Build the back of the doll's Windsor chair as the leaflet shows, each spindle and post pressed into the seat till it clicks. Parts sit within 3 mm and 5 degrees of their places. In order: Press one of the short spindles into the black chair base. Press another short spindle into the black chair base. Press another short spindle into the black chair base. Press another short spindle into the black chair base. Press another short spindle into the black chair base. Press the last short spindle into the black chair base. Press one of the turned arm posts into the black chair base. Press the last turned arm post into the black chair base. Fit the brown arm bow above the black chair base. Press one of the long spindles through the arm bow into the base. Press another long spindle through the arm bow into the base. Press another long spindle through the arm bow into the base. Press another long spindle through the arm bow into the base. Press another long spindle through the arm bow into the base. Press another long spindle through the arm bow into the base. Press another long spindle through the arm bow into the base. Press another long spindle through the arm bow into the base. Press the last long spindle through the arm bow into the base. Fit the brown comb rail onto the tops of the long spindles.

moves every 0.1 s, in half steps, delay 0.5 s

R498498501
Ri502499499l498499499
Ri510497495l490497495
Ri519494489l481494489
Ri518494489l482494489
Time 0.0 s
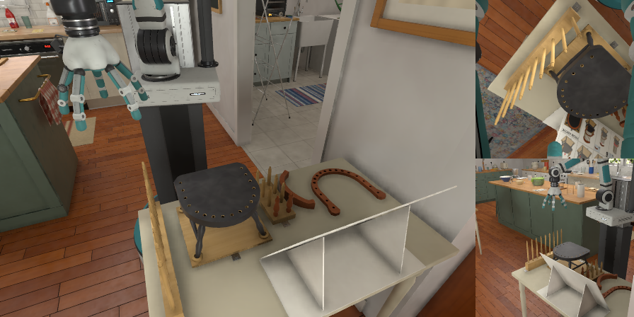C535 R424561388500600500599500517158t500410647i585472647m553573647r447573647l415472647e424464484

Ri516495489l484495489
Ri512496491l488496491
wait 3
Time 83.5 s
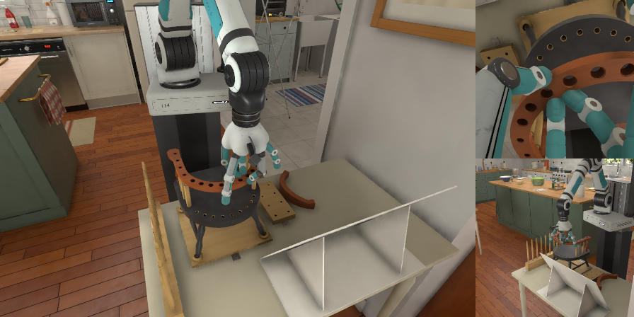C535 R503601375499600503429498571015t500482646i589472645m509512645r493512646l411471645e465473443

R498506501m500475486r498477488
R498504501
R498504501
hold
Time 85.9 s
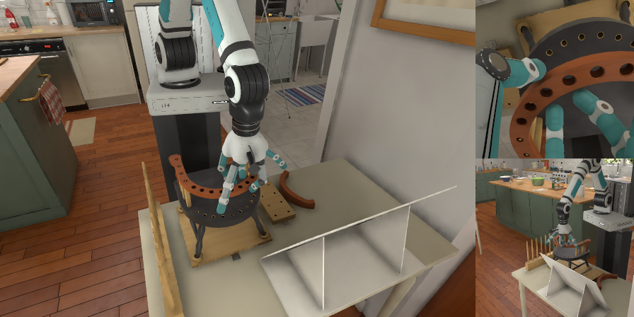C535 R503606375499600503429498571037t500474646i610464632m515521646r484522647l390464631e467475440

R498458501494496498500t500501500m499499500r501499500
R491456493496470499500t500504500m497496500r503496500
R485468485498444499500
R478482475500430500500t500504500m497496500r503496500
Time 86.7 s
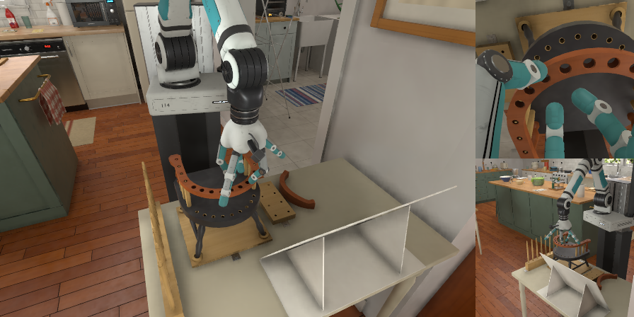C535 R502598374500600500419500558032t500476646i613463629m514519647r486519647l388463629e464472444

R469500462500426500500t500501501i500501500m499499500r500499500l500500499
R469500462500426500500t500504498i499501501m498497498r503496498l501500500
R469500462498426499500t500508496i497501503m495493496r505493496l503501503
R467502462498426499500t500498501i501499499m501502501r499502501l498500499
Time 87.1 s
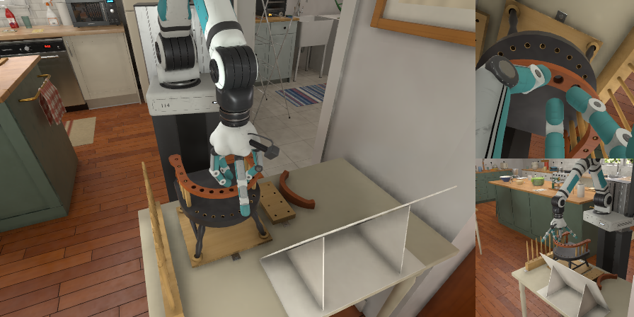C535 R496597366500600500400500499021t500481646i613463629m511515646r489515647l388463629e462473441

R468502460499426502500i502499498
R468502460499426502500m503505503
R469502462498426499500
R469502462498426499500m501501501
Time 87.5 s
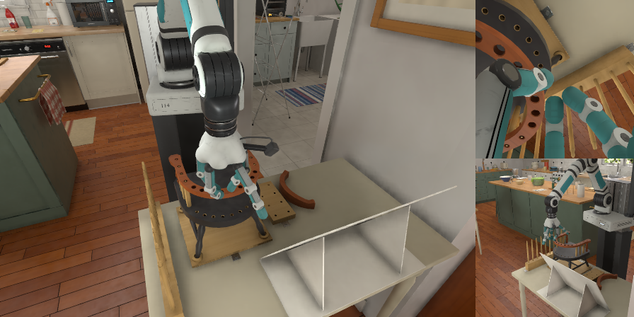C535 R489597357501600500416501445010t500487643i611464631m508511644r493510644l389464630e461476436

R467500462500424500500
R467502462500424500500
R470502460500426500500
R469502462499426502500
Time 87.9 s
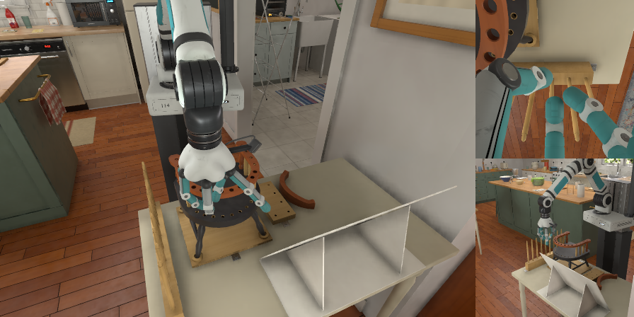C535 R483598348500600500459500409018t500483646i612463629m510514646r490513646l387464630e459479430

R467502462498426501500
R467502462498426499500
R469502462500426500500
R469500462500428500500
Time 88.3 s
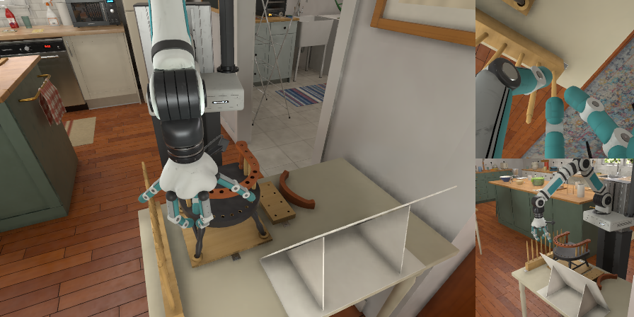C535 R476599338500600500516500401019t500482646i613463629m510514647r490514646l387464630e457483424

R473500465500432500500
R475502470498444499500
R479502477498454499500
R486500484500466500500
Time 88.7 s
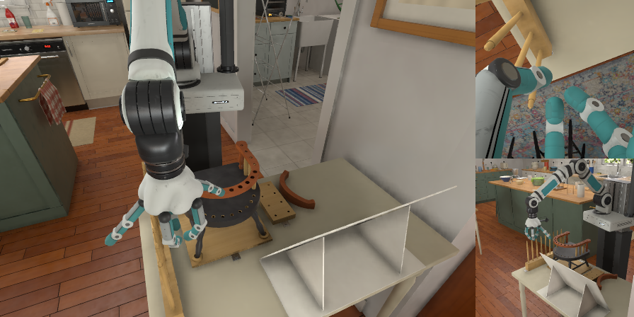C535 R470600329500600500567500426019t500482646i613463629m510514647r490514646l387464630e455488418

R489498488499476502500
R493498496498486501500
hold
hold
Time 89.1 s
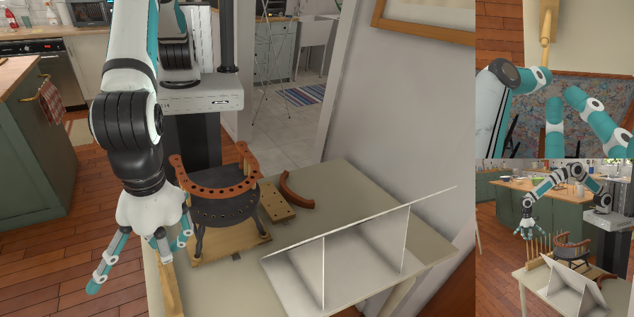C535 R464600322500600500593500462019t500482646i613463629m510514647r490514646l387464630e453492413

hold
R498518499
R498538499
R499550502
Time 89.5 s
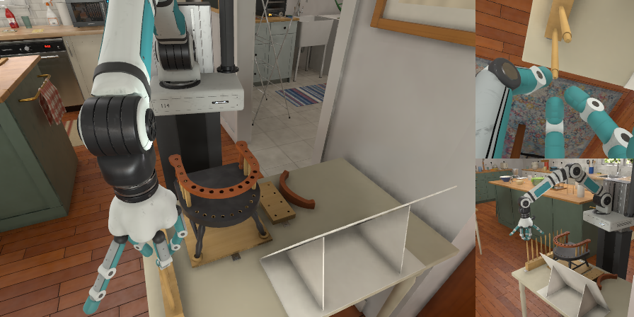C535 R463600321500600499596500473019t500482646i613463629m510514647r490514646l387464630e453493413

R499556504
R498556501
R498552501t500501500m499499500r500500501
R499538502t500504500m497496500r502497500
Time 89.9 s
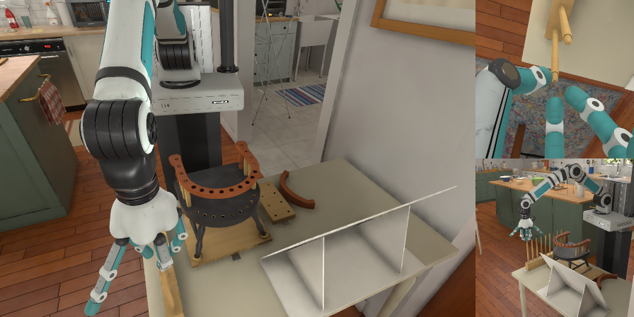C535 R463605320500600499596500473019t500482646i613463629m510514647r490514646l387464630e453495411

R499526502
R497512503t500504500m497496500r503496500
R498502501t500504500m497495500r503496500
Rt500504500m497496500r503496500
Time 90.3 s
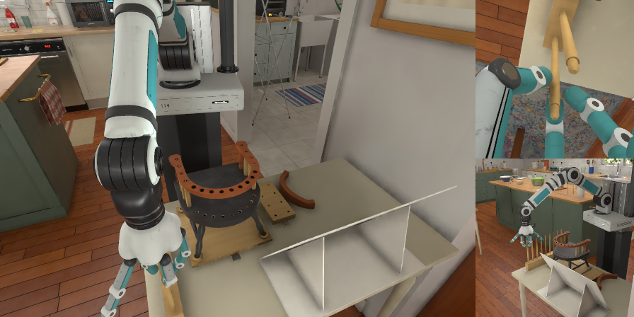C535 R463617320500600500596500473019t500483646i613463629m510514647r490514646l387464630e454501407

R499498502t500504500m496495499r503496499
Rt500504498i500500501m496495497r503496498
Rt500515490i496501503m491488490r509488491l502500502
Rt500525481i494502505m486481482r514481483l505501505
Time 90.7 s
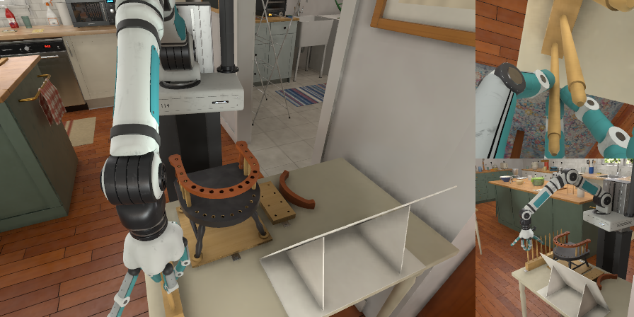C535 R463621320500600499596500473009t500487646i613463629m507510647r492510647l387464630e454502406

Rt500527479i492503507m485479481r516479481l507502506
R498486501i494502504l508503506
R498466501i497501503m485480482r515480482l506502505
R498442501t500525480i498500501l504501503
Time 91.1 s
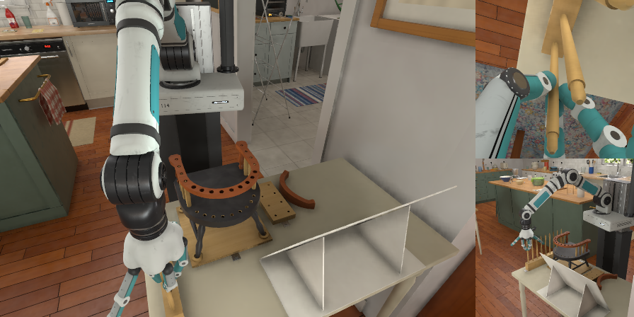C535 R463621320500600499596500473004t500489647i613463629m506507647r494508647l388464630e454502406

R499418504
R499402504i499500501
R501396504502498501500i496502502
R504396507502496501500
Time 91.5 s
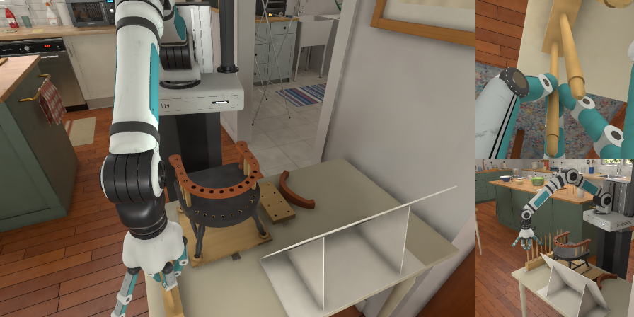C535 R463618320500600499596500473003t500490646i600468640m506507646r494508646l399467639e454501407

R511398512501496498500
R519404522501496498500i496501502l501500500
R528408533502494501500i495502503
R542420543502494501500
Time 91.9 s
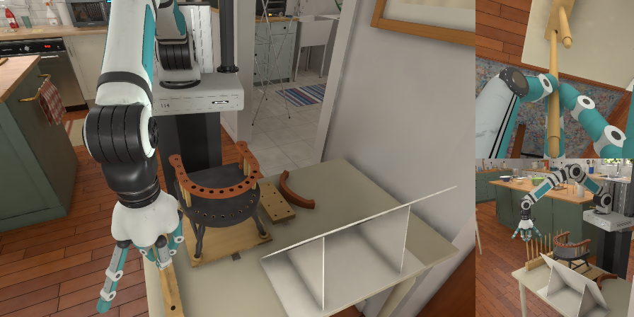C535 R463598321500600499596500474003t500491645i599468640m505507646r494508646l400467640e453492414

R554436553500494500500i496501502r515480481l504502502
R561452563l506502503
R565466571500496500500
R564474574l506502503
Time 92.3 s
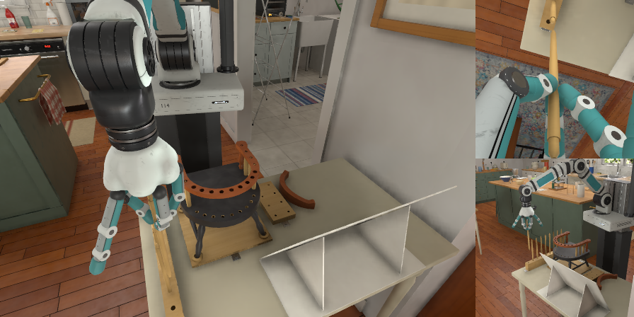C535 R467579324500600499597500477003t500491645i594469643m505507646r494508646l401467640e453486420

R561476578502496499500
R556476580502494499500
R553476584
R550476587501496498500
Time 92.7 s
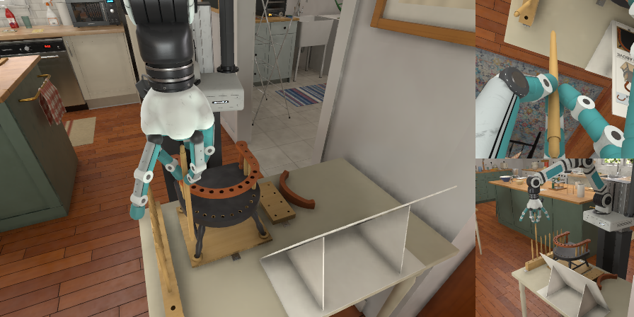C535 R481565339500600499598500481003t500491645i590471645m505507646r494508646l406469643e457476435

R546476588501494498500
R539478588
R537482588502496499500
R534488578502496499500
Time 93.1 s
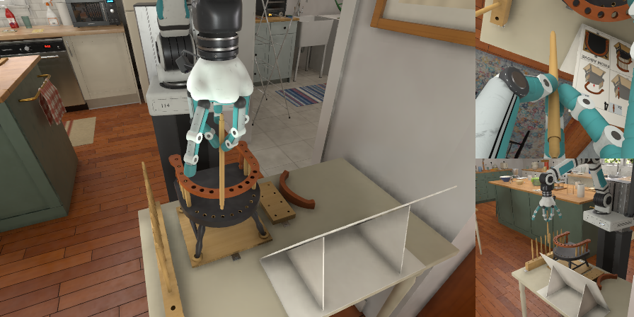C535 R495561356500600499599500484003t500491645i590471645m505507646r494508646l410470645e458469448

R527496566501496498500
R518504547501496498500
R511512528
R504512514
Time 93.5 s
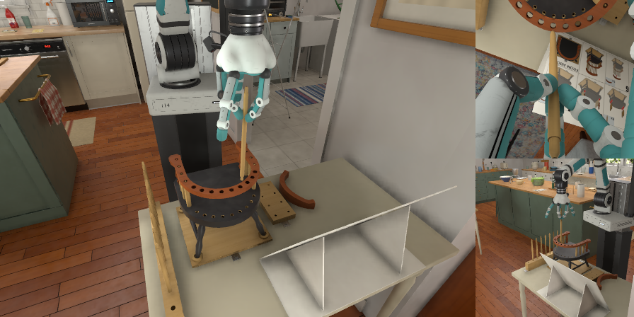C535 R505556376500600499599499487003t500491645i590471645m505507646r494508646l410471645e456465461

R498504506502500499500
hold
hold
hold
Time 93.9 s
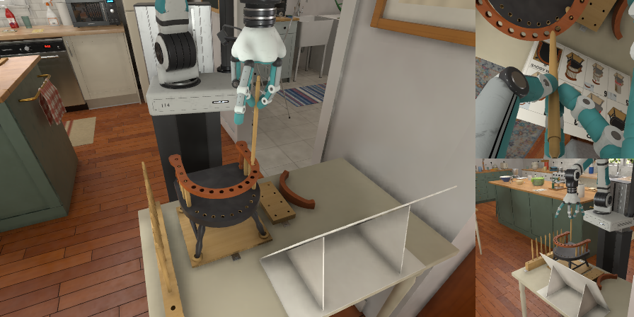C535 R510557386501600499599499490003t500491645i590471645m505507646r494508646l410471645e454464467

R499510502497500497500
R501522502
R499524502497500497500
R498520501
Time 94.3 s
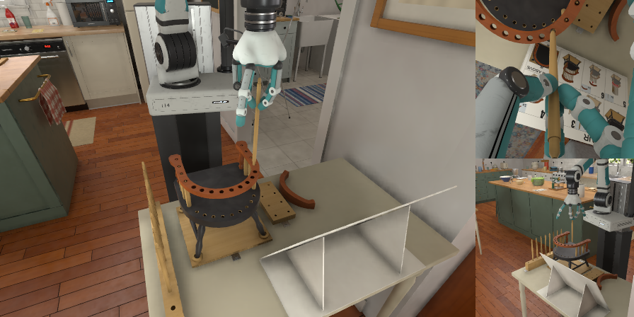C535 R510558387502600500599498490003t500491645i590471645m505507646r494508646l410471645e454464467

R497510503
hold
R498498501
hold
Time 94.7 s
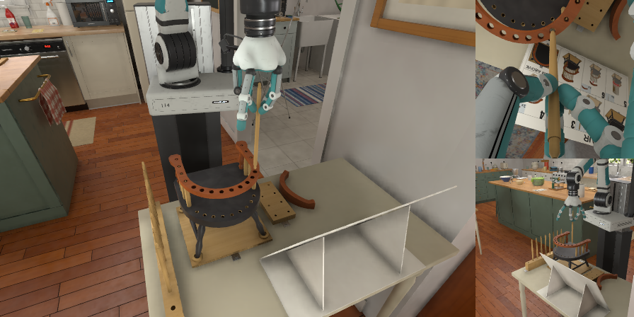C535 R510562387503600498599497490003t500491645i590471645m505507646r494508646l410471645e454464467

hold
R496504501
R495510503
R495512503
R498514501
R498524499
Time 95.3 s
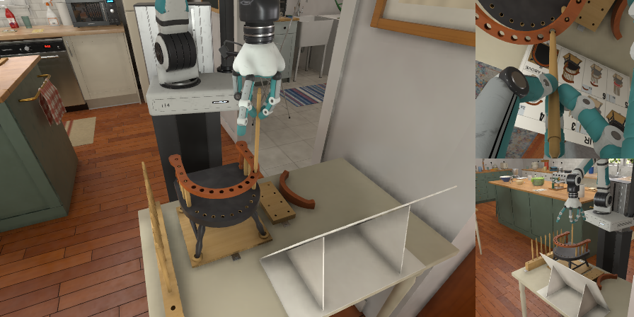C535 R510564387504600498599496490003t500491645i590471645m505507646r494508646l410471645e454464467

R498536501
R498546501
R498550501
R498550501502500501500t500524482m484481482r515479481l501501501
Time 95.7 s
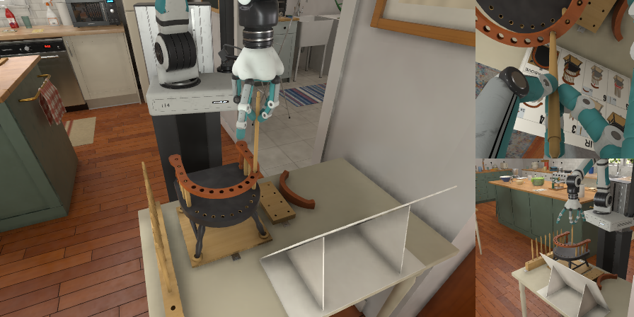C535 R510567387504600498599496490003t500491645i590471645m505507646r494508646l410471645e455464466

R498546501
R498538501
R498528501
R498524501
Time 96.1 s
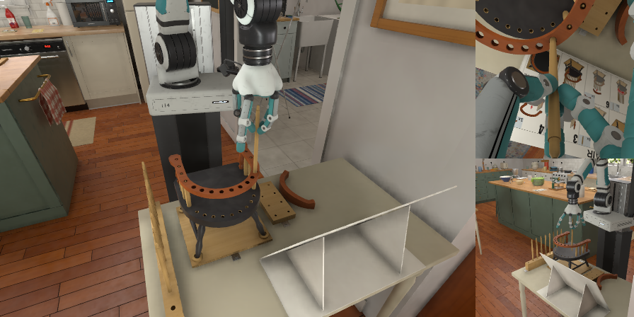C535 R510577387503600498599496490003t500491645i590471645m505507646r494508646l410471645e457465462

R498522501
R498518501
R497514503
R497516503
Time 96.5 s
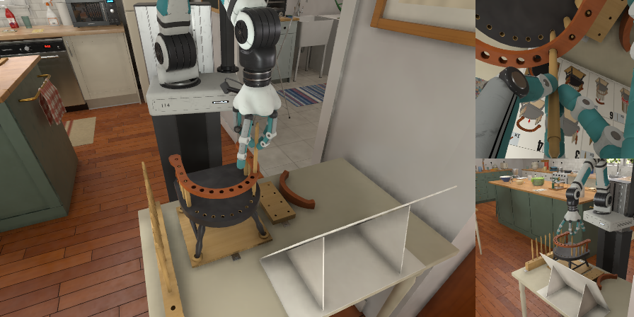C535 R510586387503600499599497490003t500491645i590471645m505507646r494508646l411471645e460467458

hold
R498502501t500525481m485479482r515480483
R498490501
R498490501
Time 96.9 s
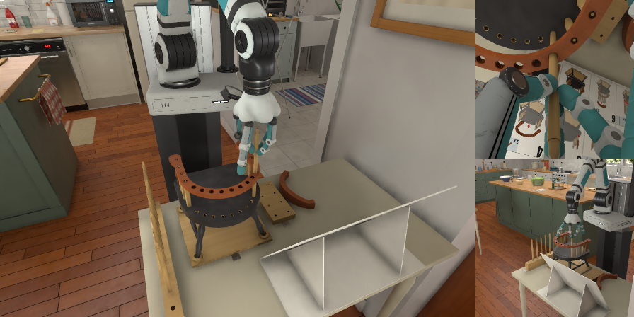C535 R510589387503600499599496490003t500491645i590471645m505507646r494508646l411471646e461467456

hold
hold
R498494501t500514491m492489491r508489491
R498498501t500499500m500499500r500499500
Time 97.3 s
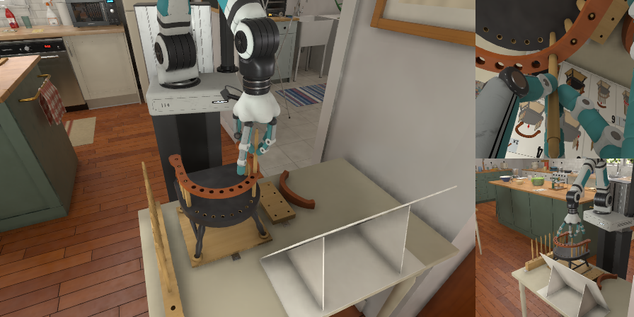C535 R510588387503600499599497490003t500490645i590471645m505507646r494508646l411471646e461467457

Rm500501500r500501500
Rm500501500r500501500
Rt500500499m500501499r500501499
Rm500501499r499501499
Rt500496499i502500499m503504499r497504499l498499499
Rt500494500i512496493m504506500r497505500l488496493
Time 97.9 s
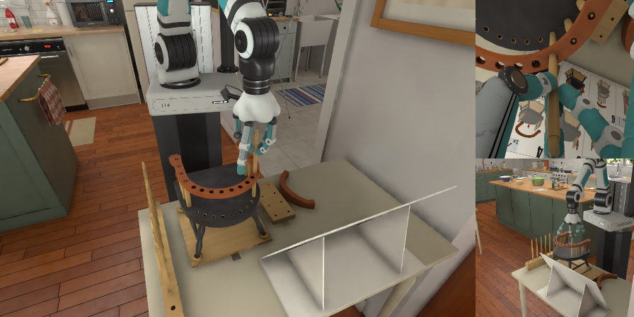C535 R510588387503600499599497490007t500488646i590471645m506508647r493509647l411471646e461467457

Ri516495490l484494490
R498496501t500498501i515495490m502503501l483494488
R498478501501500504500i512496491l488496491
R499456502500500506500i508497493l491497493
R499430502501498504500i506498495
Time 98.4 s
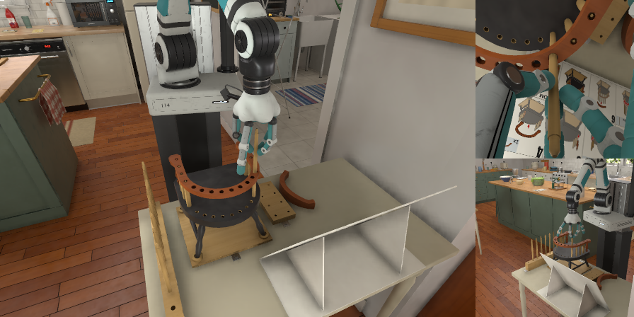C535 R510588387503600499599497490014t500484645i593470644m508511646r491512646l408470644e461467457

R498410501
R493400496500504500500l499500499
R485406487500508500500
R466438465500512500500
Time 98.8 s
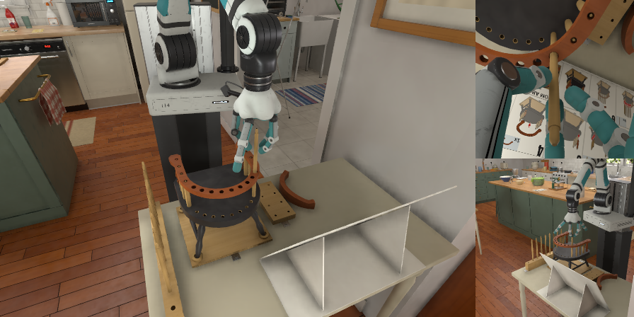C535 R510584387501600499599499490020t500482646i609465632m511514647r490514646l390464632e460466458

R446476443502514501500l498499498
R438514434502512501500
R438540434500510500500
R440552435498508499500l499500499
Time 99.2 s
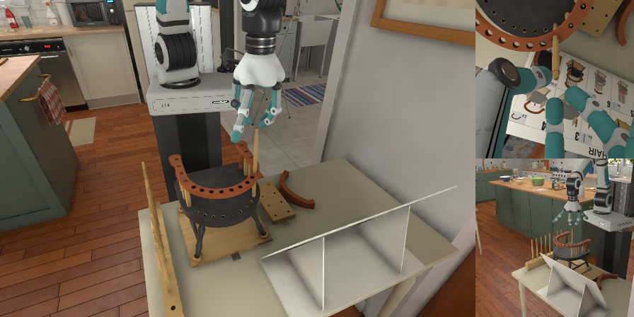C535 R509563386500600499599500487020t500482646i613463629m511514647r490514646l389464631e455464465

R441552437498508501500
R440554439499508502500
R440554439498508499500
R440554439498508499500
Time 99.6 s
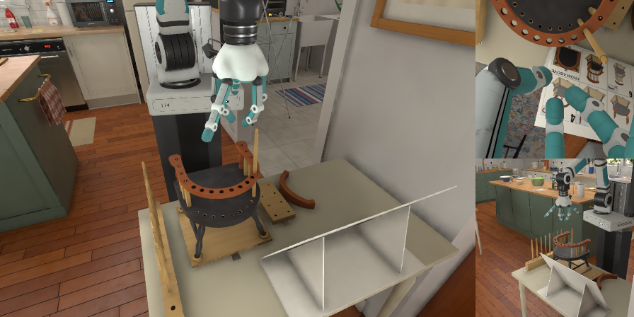C535 R497564372500600501598500478020t500482646i613463629m511514647r490514646l387463629e456466458

R440552439498510501500
R440552439498510501500
R442552440498508499500l498499498
R444550442498508499500
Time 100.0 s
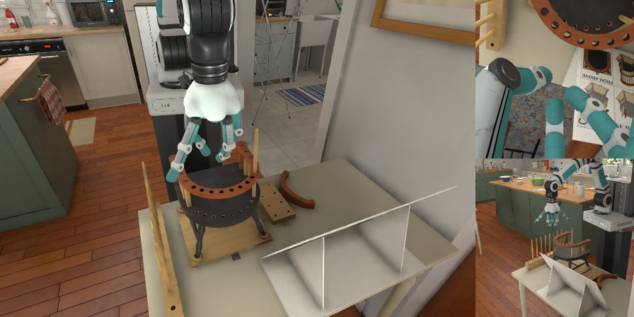C535 R485575359500600501596500473020t500482646i613463629m511514647r490514646l389464631e456469448

R447548445499508502500
R455540454499506502500
R463532462498504499500
R474522476498504499500
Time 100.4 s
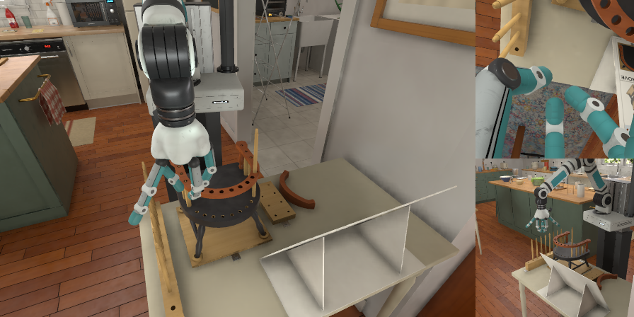C535 R471589343500600500594500466020t500482646i613463629m511514647r490514646l389464631e454477431

R482514484
hold
R496500499
R498498501
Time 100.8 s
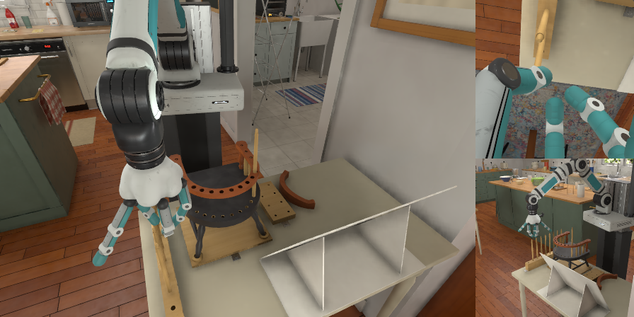C535 R462597333500600501592500462020t500482646i613463629m511514647r490514646l387463629e452484422

hold
R499502502
R499516502
R499534502
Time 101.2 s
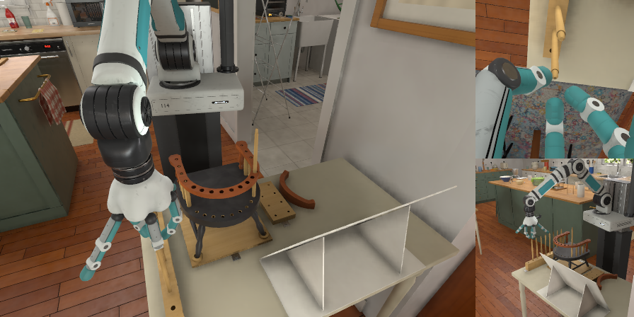C535 R459600330500600500592500460020t500482646i613463629m511514647r490514646l387463629e451487418

R498548501
R497556503
R497556503
R499552502t500501500m499498499r501499500
R499540502t500504500m497496499r503497500
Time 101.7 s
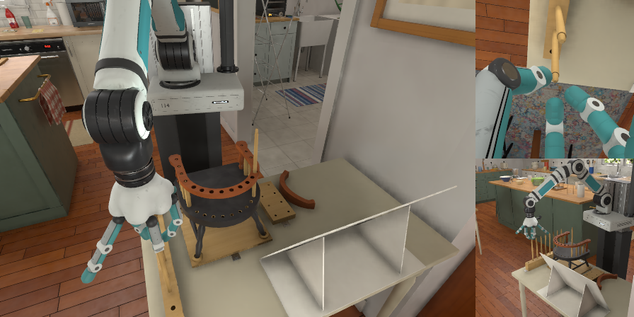C535 R459604330500600500592500460020t500482646i613463629m511514647r490514646l387463629e451489417

R499526502t500504500m497496500
R498512501t500504500m497497500r503496500
Rt500504500m497496500r502496500
Rt500504500m497496500r502496500
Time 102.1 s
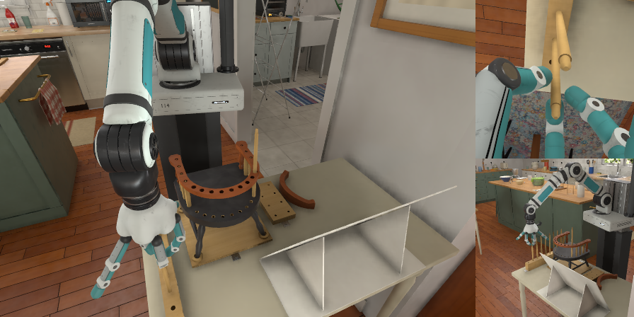C535 R459617330500600500592500460019t500482646i613463629m510514647r490514646l387463629e452494412

Rt500504500m497496500r503496500
Rt500499500m500500499r504496500
Rt500505497m496495497r504496497l501500500
R499496502t500517489i497501502m490487490r509488490l503501503
